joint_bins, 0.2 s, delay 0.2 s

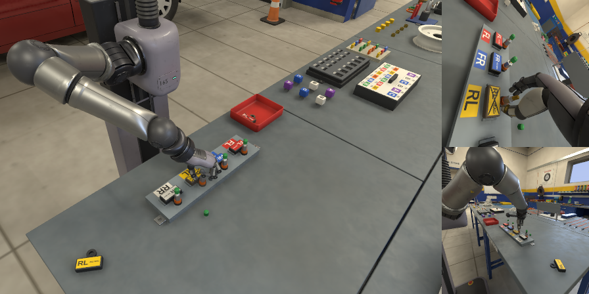R joints 146 55 19 117 131 27 148, 452 -158 902, -1 0 -100, 58 81 0, 27, tips 13 19 105, 20 59 106, 6 59 105, -8 34 55. Torso joints 714. Base. Camera 852 -548 1524, -49 55 -68, 72 69 4

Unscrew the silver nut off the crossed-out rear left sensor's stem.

128 128 128 128 128 128 128 45 128 130 128 128 126 128 128 126 128 128 128 128 128 128 128 128
